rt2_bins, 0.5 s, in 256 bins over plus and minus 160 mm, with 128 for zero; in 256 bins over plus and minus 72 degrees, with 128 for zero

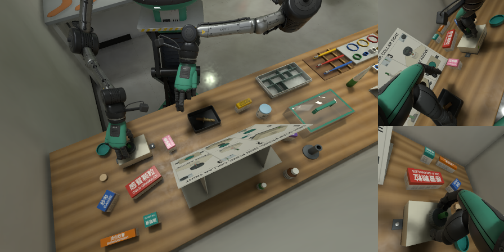R 524 -168 877, 0 -1 -100, 99 -11 0, 50, tips 15 14 124, 24 79 125, 6 79 125, -10 42 61, -22 40 55. L 350 52 968, -1 1 -100, -98 19 2, 96, tips 15 13 123, 24 -106 124, 7 -106 125, -10 -40 66, -22 -39 59. Base. Camera 764 99 1517, -46 -4 -89, 0 100 -4

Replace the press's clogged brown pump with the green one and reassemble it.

0 128 128 128 128 129 221 122 128 128 128 128 128 128 128 128 128 128 127 132 128 128 130 128 128 128 128 128 128 0 128 128 128 128 128 128 128 128 128 128 128 128 128 128 128 128 128 128
